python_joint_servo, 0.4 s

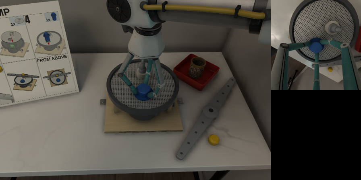R joints 48 61 -77 115 61 -78 138, 460 -296 109, 0 0 -100, 13 -99 0, 34, tips 0 -22 198, 23 8 199, -18 15 199. Torso joints 522. Base. Camera 65 -258 560, 66 -3 -75, -2 -100 1
arm.servo_j([0.840, 1.058, -1.337, 2.015, 1.072, -1.358, 2.407])
arm.gripper.move(0.034)
arm.move_thumb(0.000, -0.022, 0.198)
arm.move_index(0.023, 0.008, 0.199)
arm.move_middle(-0.018, 0.015, 0.199)
torso.move(0.522)
base.move(0.000, 0.000, 0.000)

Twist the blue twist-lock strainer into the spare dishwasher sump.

arm.servo_j([0.843, 1.059, -1.332, 2.020, 1.079, -1.365, 2.420])
arm.gripper.move(0.038)
arm.move_thumb(0.000, -0.025, 0.199)
arm.move_index(0.025, 0.010, 0.200)
arm.move_middle(-0.020, 0.016, 0.199)
